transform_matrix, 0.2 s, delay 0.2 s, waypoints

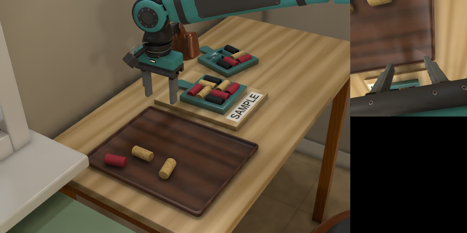R 680 -50 96, 0 -1 -100, 96 -28 0, 62. Camera 350 905 729, 24 -79 -57, -96 -27 -4
matrix: 0.275 0.961 0.002 0.680 0.961 -0.275 -0.010 -0.050 -0.009 0.004 -1.000 0.096; gripper: 0.062

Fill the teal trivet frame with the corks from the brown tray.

matrix: 0.143 0.990 0.003 0.724 0.990 -0.143 -0.002 0.079 -0.001 0.003 -1.000 0.080
